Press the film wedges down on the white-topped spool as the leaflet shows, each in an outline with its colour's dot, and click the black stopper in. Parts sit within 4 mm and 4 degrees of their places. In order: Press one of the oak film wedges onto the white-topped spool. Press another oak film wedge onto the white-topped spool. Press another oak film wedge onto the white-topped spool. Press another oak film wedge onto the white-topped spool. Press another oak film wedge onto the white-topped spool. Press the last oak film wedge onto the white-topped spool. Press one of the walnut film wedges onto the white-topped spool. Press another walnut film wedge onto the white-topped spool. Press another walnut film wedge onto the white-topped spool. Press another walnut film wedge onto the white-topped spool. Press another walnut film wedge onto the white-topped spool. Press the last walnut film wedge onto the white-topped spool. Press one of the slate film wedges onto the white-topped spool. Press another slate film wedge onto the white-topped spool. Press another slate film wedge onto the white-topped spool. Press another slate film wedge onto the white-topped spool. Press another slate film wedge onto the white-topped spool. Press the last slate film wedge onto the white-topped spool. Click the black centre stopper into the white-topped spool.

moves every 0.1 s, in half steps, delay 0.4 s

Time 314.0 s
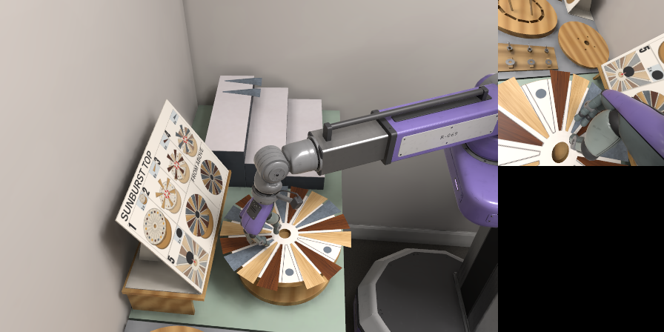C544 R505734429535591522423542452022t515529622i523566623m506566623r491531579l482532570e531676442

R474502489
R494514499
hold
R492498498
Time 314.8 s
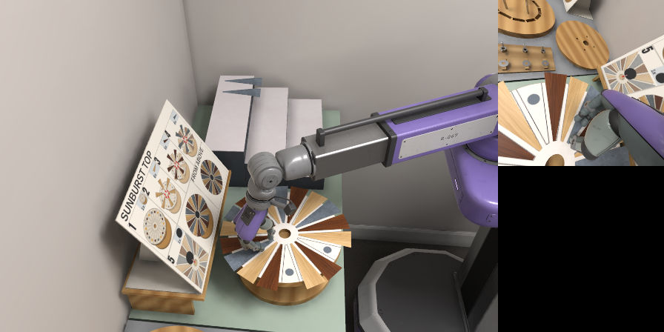C544 R500735427535591522423541452021t515529622i523565622m506565622r491531579l482532570e526678440

hold
R495498497
R476486488
R471486484m500501501
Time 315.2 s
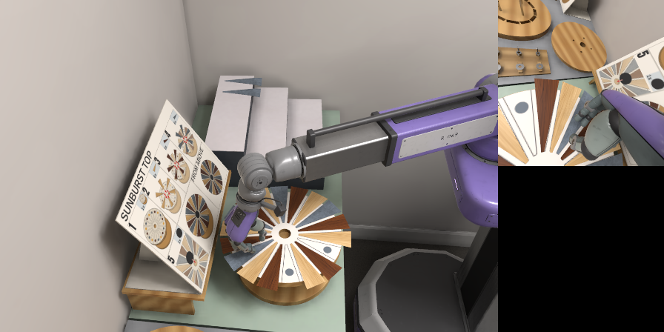C544 R494734425536591522423542452022t515529622i523566623m506566623r491531579l482532570e520677438

R484502490m500501500
R499514498
hold
R503504503
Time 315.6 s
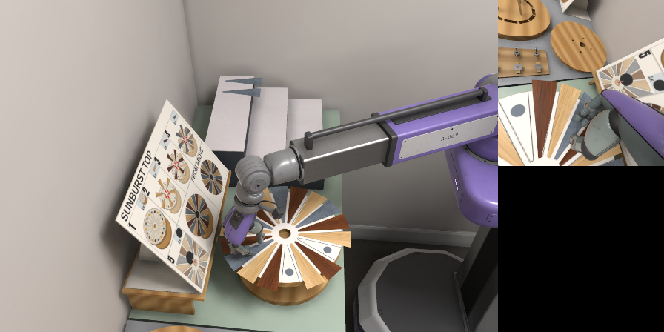C544 R492735423535591522423542452022t515529622i523566623m506566623r491531579l482532570e518677437

hold
Rm500501501
R504500509t500499500i501503501m500502501
R506488533500504498500i501504501
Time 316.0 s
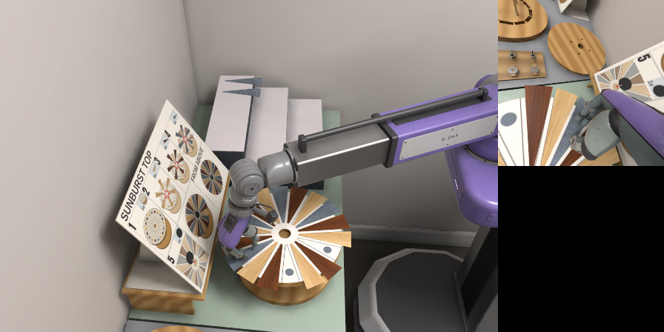C544 R490735422535591522423541452021t515529622i523564622m506565622r491531579l482532570e516678435

R508476566500514498500
R509470603503540497500
R509474628503564495500i500499500
R509478643504584491500
R511482649502594490500
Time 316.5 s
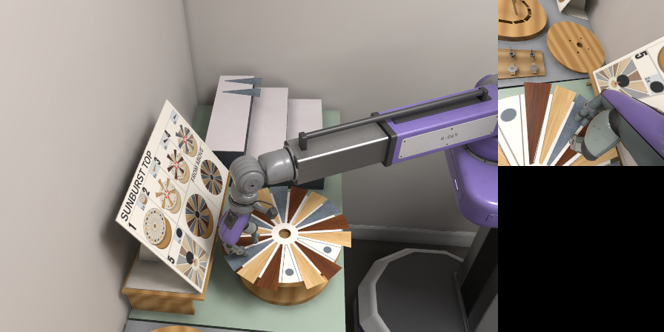C544 R490734425536591521422542453024t515529622i524567623m506567623r491531579l482532570e516677437

R514484648503600488500
R514486648501604488500
R514488648499608489500
R516492647497610489500
